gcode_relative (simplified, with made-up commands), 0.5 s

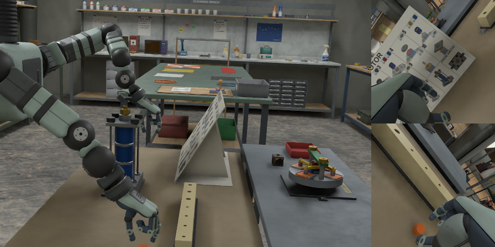R 551 -442 39, 0 0 -100, 100 0 0, 20, tips 13 16 104, 13 62 105, 5 36 62, -8 34 55. L 485 170 144, 0 0 -100, -100 2 0, 21, tips 13 -16 104, 13 -63 106, 5 -36 62, -9 -34 55. Base. Camera 677 -1355 502, -4 98 -21, 100 5 4

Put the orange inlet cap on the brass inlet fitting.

T1 G91 G1 X0.6 Y0.0 Z-19.8 A0.0 B0.0 C0.0 S8.7
T1 M100 (thumb) 0.2 5.0 0.0
T1 M100 (index) 0.1 -6.1 0.1
T2 G91 G1 X0.0 Y0.0 Z0.0 A0.0 B0.0 C0.0 S21.2
